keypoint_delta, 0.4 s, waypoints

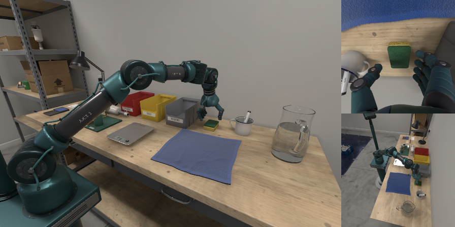R 226 341 851, 19 96 21, -83 4 55, 77, tips 0 -49 145, 35 47 147, 12 46 146, -12 47 147, -35 47 147. Camera 423, -1 35 94, 100 2 0

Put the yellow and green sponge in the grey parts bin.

R508551506494504502484497503t500501500i500500500m500500500r500499500l500500500
